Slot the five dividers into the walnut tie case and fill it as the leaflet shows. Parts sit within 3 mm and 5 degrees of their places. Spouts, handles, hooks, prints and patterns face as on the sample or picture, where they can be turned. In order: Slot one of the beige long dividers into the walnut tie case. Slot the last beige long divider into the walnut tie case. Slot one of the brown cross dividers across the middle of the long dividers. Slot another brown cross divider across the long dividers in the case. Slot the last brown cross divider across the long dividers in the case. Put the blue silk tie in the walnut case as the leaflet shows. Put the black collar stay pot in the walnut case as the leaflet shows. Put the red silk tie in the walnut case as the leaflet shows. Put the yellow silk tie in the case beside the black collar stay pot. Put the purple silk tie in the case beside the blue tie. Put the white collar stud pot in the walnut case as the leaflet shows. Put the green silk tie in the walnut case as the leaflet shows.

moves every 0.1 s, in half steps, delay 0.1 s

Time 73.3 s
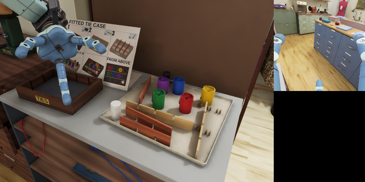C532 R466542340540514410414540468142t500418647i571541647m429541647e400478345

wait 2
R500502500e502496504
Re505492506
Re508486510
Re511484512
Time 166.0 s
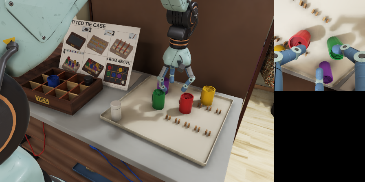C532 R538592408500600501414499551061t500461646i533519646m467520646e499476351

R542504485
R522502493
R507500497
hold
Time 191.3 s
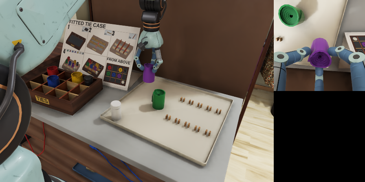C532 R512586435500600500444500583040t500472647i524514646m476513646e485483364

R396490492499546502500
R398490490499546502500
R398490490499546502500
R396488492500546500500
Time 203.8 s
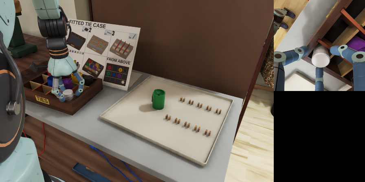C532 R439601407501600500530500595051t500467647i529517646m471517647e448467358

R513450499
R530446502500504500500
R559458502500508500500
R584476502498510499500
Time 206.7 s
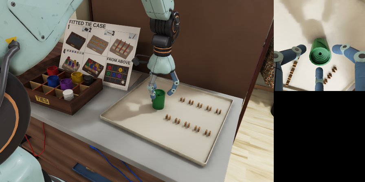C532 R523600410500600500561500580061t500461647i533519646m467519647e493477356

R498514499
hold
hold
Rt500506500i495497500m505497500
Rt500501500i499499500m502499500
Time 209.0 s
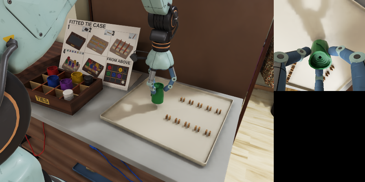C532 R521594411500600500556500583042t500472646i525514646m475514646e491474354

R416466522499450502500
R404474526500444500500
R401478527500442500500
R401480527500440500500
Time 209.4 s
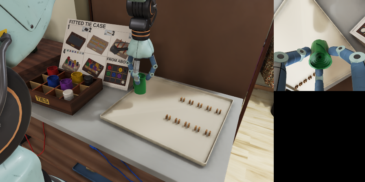C532 R502587416500600500522500598042t500472646i526515647m475514646e482468354

R401480527500440500500
R401480527499442502500
R400480525499442502500
R401480527500442500500
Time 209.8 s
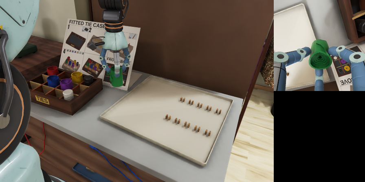C532 R480582421500600499476501597042t500472646i526515647m475514646e470465355

R401480527500442500500
R401480527499440502500
R401480527501440503500
R400480525501440503500
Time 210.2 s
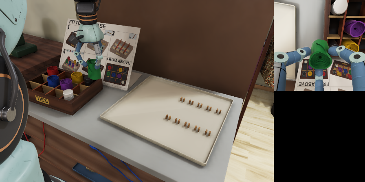C532 R458578426500600499436501577042t500472646i525515647m475514646e460465356

R400480525500442500500
R401482527500442500500
R401480527502442501500
R403480528501442503500
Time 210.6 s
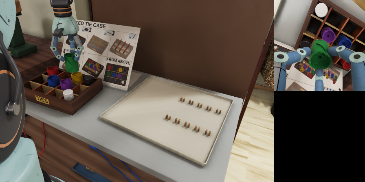C532 R436574432500600499409501540042t500472646i525515647m475514646e449467358

R401480527499440502500
R402484525500442500500
R405490524502444501500
R419512522502452501500
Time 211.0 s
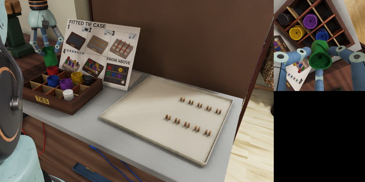C532 R414570437500600499400500496042t500472646i525515647m475514646e439472361

R436534519500462500500
R456558514500474500500
R474570506502484501500
R488560504502492501500
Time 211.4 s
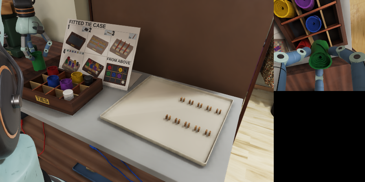C532 R402579441501600499404500471042t500472646i525515647m475514646e431482366

R497540501
R500522500
hold
hold
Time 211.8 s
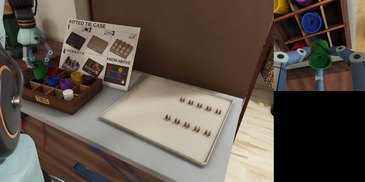C532 R401587441500600500405500468042t500472646i525515647m475514646e429487368

hold
R501512498499500502500
R501528498498500503500
R503538499498500503500
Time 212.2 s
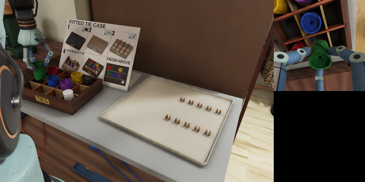C532 R401588441499600499405499468042t500472646i525515647m475514646e429487368

R502542501
R500538500
R500536500
R500526500
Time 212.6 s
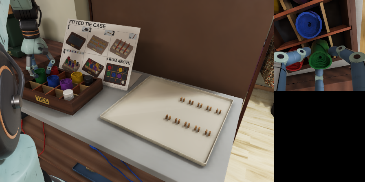C532 R401597441498600498405498469042t500472646i525515647m475514646e429492371

R500518500
R500508500
R500502500
hold
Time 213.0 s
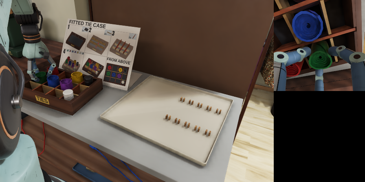C532 R401600441498600498405498469042t500472646i525515647m475514646e429495372

hold
R500502500t500499500i500500499m501500500
Rt500496500i503502500m497502500
Rt500491500i507504500m493505500
Rt500491500i507504500m492505500
hold
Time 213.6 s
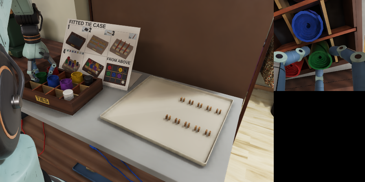C532 R401601441498600498405498469048t500468646i528516646m473515646e429495372

hold
R500482500
R501460498
R501440496504500501500
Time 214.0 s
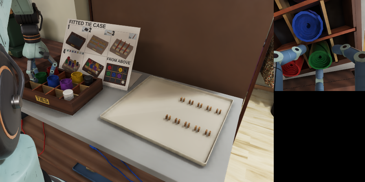C532 R401599441498600498405498469060t500462646i533519646m467519647e429494371

R501430491510500502500
R504432483517500504500
R509442477523500506500
R508448474528500509500
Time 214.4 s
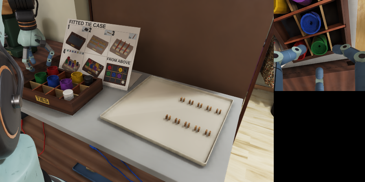C532 R401585439496600506405499468061t500462646i533519646m467519647e431480365

R509450472530500509500
R510452475529500508500
R507456476524500507500
R505466482518500505500
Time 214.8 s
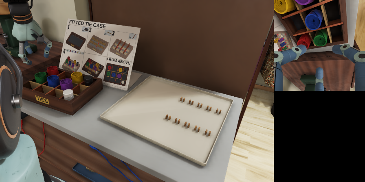C532 R403574434490595528405499468061t500462646i533519646m467519647e436463352

R504478488512500504500
R502488494506500502500
hold
hold
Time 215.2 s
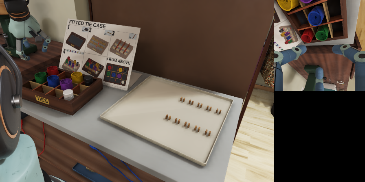C532 R404568431487592538405500468061t500462646i533519646m467519647e439457346

hold
hold
hold
hold
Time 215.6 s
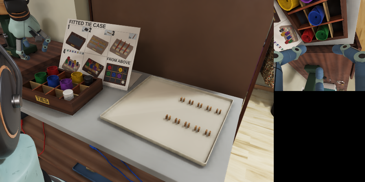C532 R404568432487592538405500468061t500462646i533519646m467519647e439457346

hold
hold
hold
hold
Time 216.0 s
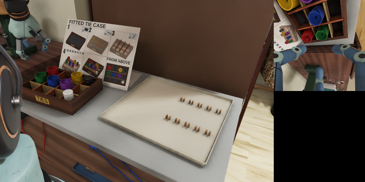C532 R404568432487592538405500468061t500462646i533519646m467519647e439457346

done
